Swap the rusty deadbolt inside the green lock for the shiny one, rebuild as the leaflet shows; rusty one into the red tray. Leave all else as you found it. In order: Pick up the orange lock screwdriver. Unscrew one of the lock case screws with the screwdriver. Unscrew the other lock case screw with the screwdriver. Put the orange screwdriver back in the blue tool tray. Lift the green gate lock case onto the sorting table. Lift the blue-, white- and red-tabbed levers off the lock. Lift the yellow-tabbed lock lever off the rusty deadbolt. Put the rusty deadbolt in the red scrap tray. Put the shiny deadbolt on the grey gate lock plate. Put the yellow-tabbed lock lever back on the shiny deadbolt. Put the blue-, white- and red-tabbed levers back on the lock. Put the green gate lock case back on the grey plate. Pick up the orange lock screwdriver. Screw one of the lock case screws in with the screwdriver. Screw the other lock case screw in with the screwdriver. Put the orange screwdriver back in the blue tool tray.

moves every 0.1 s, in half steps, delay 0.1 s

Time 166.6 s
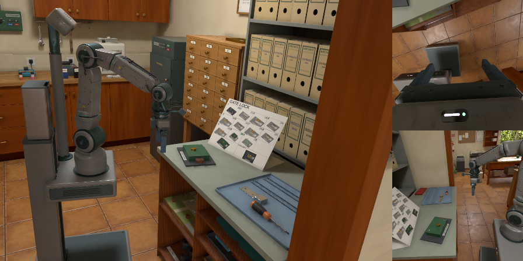C520 R470641572499600500527500404110e393553602

hold
B499500497
B497500490
B493500478
B490500466
B487501456
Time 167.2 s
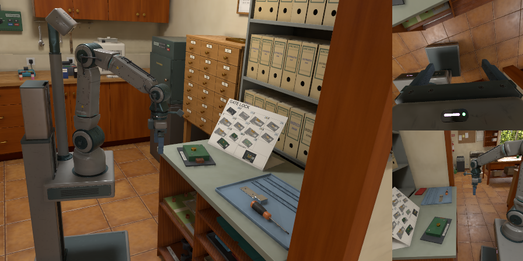C520 R467641568499600500523500403110e391553601

R500500498 B484501448
B482501441
B480501434
B478502427
R498500498 B476502423
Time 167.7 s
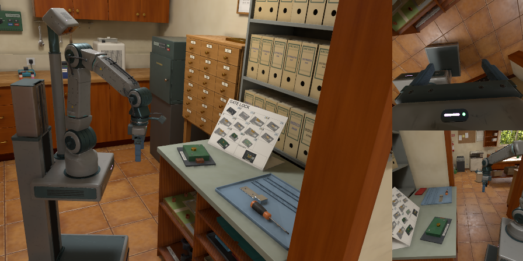C520 R449641546499600500502500400110e383553595

B475502421
B475502420
B475502418
B475502419
B476502423
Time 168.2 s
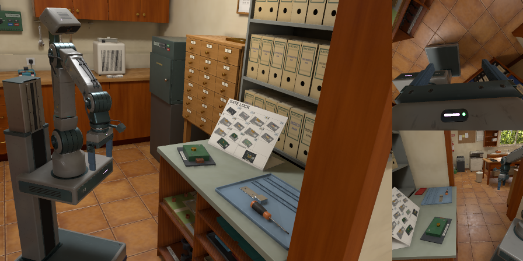C520 R416641524500600500473500404110e368553591

B477502427
B479502433
B481501440
R502500500 B484501448
B487501456
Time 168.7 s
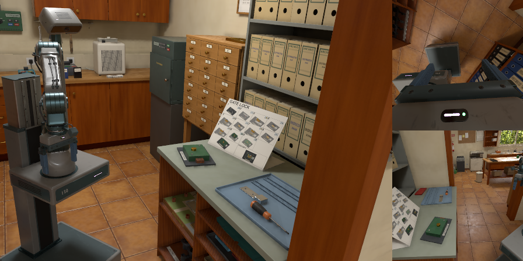C520 R384641514500600500450500414110e354553590

R502500500 B489501465
B492501476
R502500502 B496501487
B501500494
B510500491
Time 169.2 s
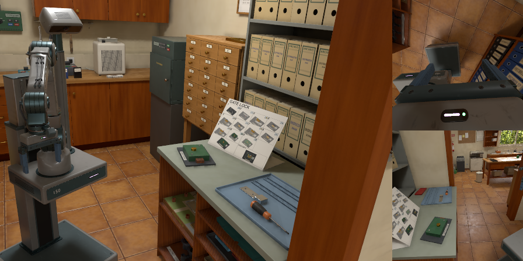C520 R372641512500600500441500419110e347553591

B522500480
R502500498 B534499467
B544498455
B553498448
B560497444
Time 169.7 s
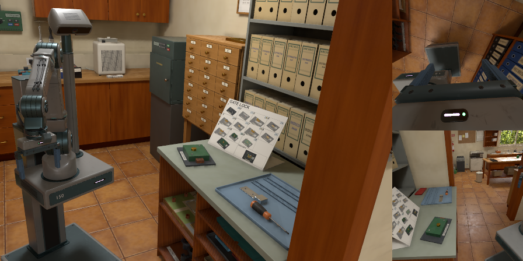C520 R375640499500600500434500425110e357553582

R500502498 B565496440
B567496437
B566496439
B563496441
B559496446
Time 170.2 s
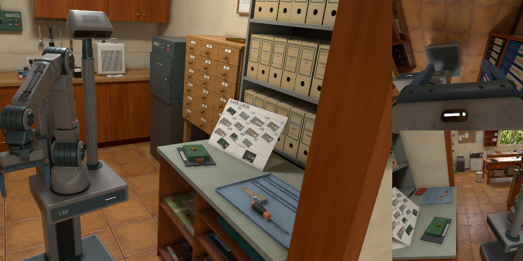C520 R376641470500600501419500441110e376553556

B552497454
B543498463
B532498473
R500498502 B520499483
B509499495
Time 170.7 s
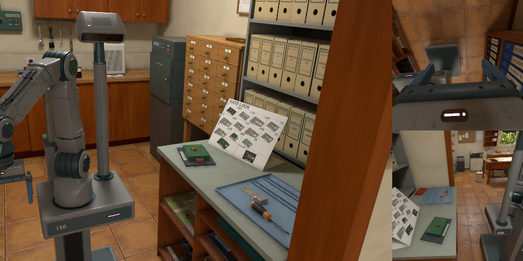C520 R373641450500600501411500454110e387553533

B503499505
B503499512
B506499519
B510499528
R502500500 B513500536
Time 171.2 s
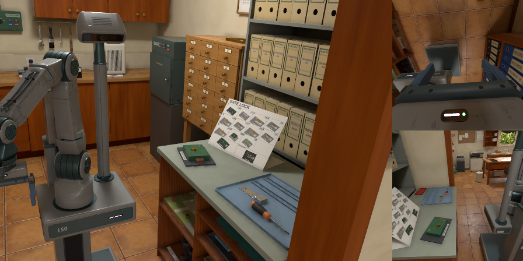C520 R378640447500600501413500451110e389553530

B515500544
B517500551
R502500500 B520500558
B522501565
B524501572
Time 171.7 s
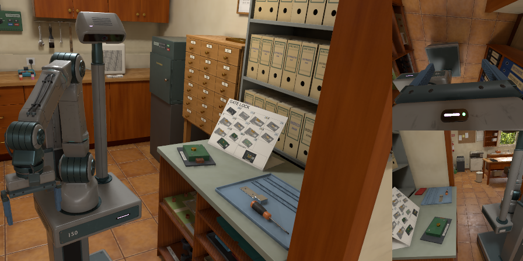C520 R401640441500600500422500437110e396553524

B526501577
B527502581
B529502586
B530502589
B530503589
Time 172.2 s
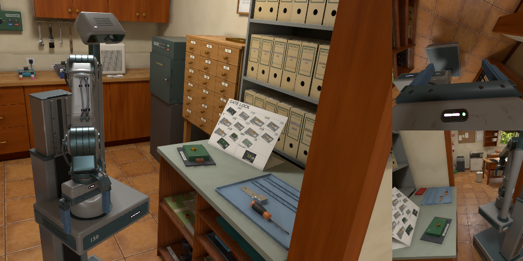C520 R438640438500600500442500418110e411553517

B531503592
B531503591
B531503589
B530503588
B530503586
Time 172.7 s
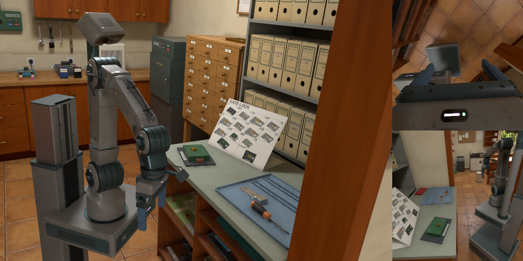C520 R480641448500600500471500404110e429553515

B529503583
B528503579
B526503573
B525503567
B523502561
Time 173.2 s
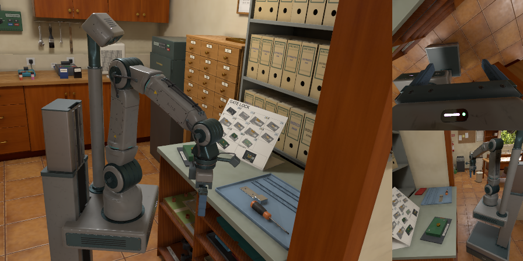C520 R514641469499600500500500400110e446553518

B521502555
B518502549
B515502543
B513502535
R498500498 B510501527
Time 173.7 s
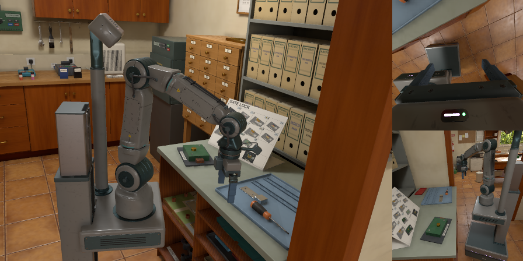C520 R533641487499600500519500402110e458553523

B508501520
B505501513
hold
R500500498
hold
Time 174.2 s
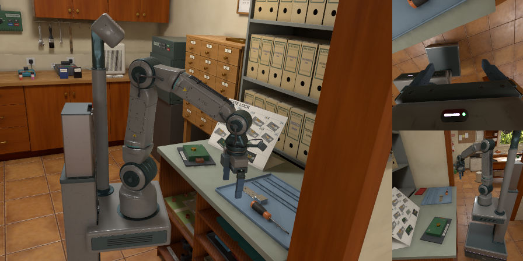C520 R537641493499600500524500403110e461553525

hold
hold
R503504506498494502460 B500500500
R506508513495484505460
R513516528490472510460
R517522540487458517481
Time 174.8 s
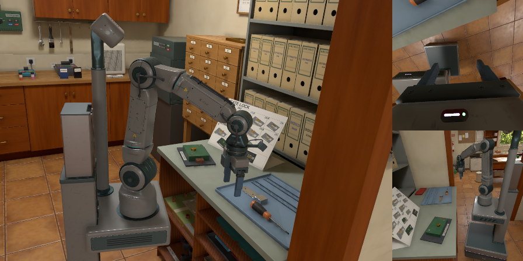C520 R538641494498600498529499404072e462553525

R523530551483446521500
R528534556481438521500
R529534560480436524500
R531534560480434524500
R533534559477434520500
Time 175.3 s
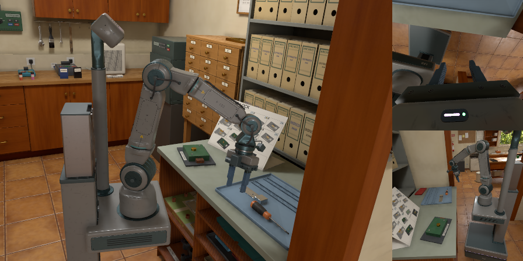C520 R544649507485596478571495430053e473555526

R534532559474434517500
R537532561471434511500
R539534560470436503500
R541532560469436499500
R541530560469434497500
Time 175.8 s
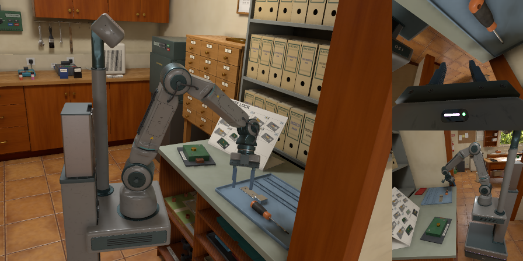C520 R554658523496585448599496485053e486559532

R543532562469434497500
R541530562471436497500
R536530555475444496500
R528528544479456497500
R517530528487474498500
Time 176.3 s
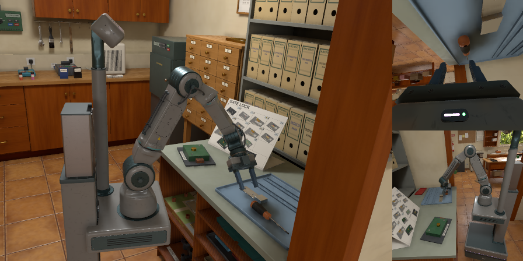C520 R564666538532569435590498543053e495563542

R510528512496488499500
R502518502
hold
R500500498500500500500
hold
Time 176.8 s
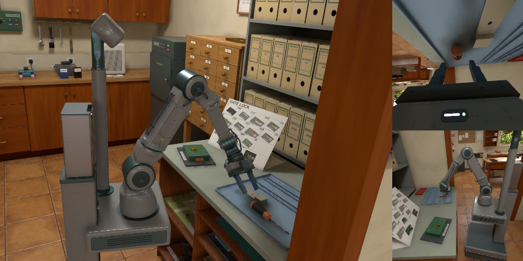C520 R567671542541565436584500554053e499566545

hold
R504508489
R512520478500502500500
R524536461500504500500
R530544450500504500500
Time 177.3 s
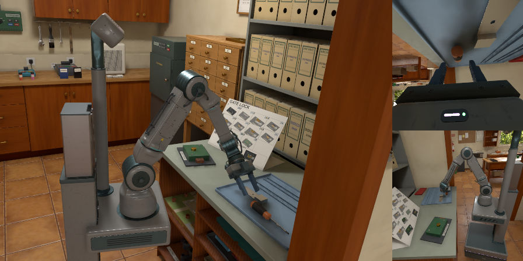C520 R568673540541565435585500553053e500567545

R530546448
R525540457
R519530470
R513520480
R504510489e511506492
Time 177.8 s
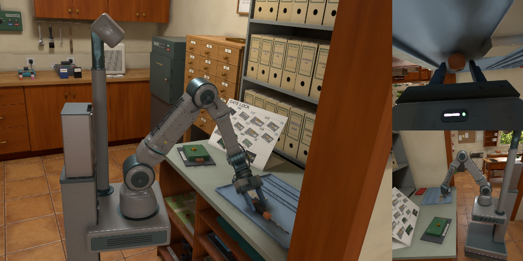C520 R575684529539565435586500552053e510572544

Re505502493
R500500500
hold
R500500500500500500476
hold
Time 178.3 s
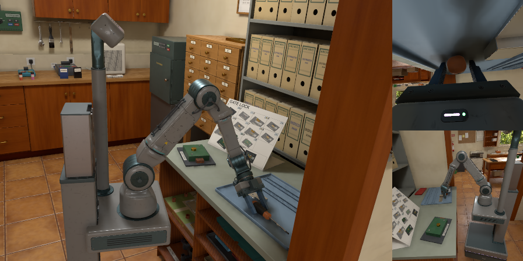C520 R576685527540565435585500552053e511573543

hold
hold
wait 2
R500486500
R500470500500502500500
R495448507502508500500
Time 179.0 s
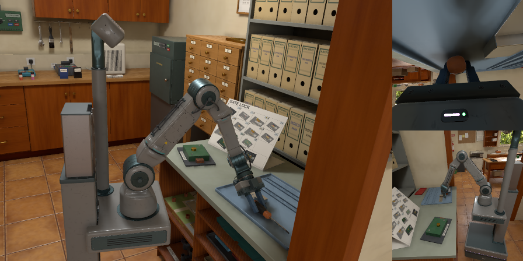C520 R576683527539565435586500552034e511573543

R490434514504518499500
R479436530508536499500
R467452546514554500500
R460462560516566501500
R456464564518570501500
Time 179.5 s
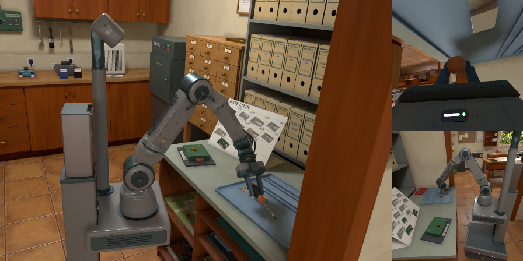C520 R570669535519570431597496523034e504568542

R457464566518570499500
R457464566518570499500
R457466568518570499500
R459466568518570499500
R461468570515570495500
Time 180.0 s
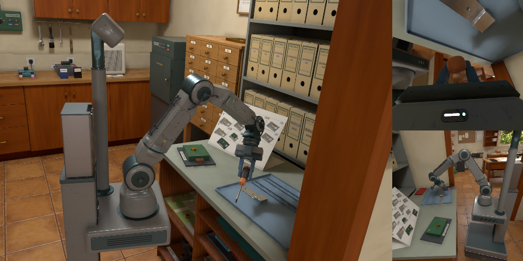C520 R559659553479581446591497460034e505569545

R463470569512572490500
R465474569510572486500
R467476569509570484500
R467476571507570483500
R469476570507572483500
